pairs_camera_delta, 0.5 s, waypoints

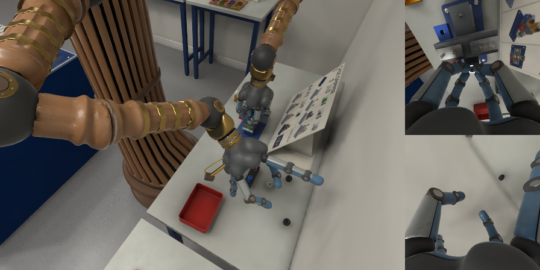R 192 159 651, 62 77 16, 55 -57 61, 55, tips 0 -38 179, 146 0 158, 0 37 179, -146 0 158. L 206 -75 991, 2 63 78, 100 -5 2, 14, tips 0 14 177, 16 -4 178, 5 -20 180, -16 6 178. Base. Camera 845, 0 -63 -78

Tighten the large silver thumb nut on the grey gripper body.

R: position x=+1 y=+1 z=+0 rotation rx=+0.1 ry=-0.1 rz=+0.0 grip=-1 index index_x=-1 index_y=+0 index_z=+0 middle middle_x=+0 middle_y=+0 middle_z=+0 ring ring_x=+0 ring_y=+0 ring_z=+0 | L: position x=-1 y=+13 z=+15 rotation rx=+0.1 ry=+5.5 rz=+7.5 grip=+7 thumb thumb_x=+0 thumb_y=+12 thumb_z=+6 index index_x=+3 index_y=+17 index_z=+2 middle middle_x=-6 middle_y=+5 middle_z=-2 ring ring_x=-3 ring_y=-20 ring_z=+2 | base forward=+0 left=+0 turn_left=+0.0
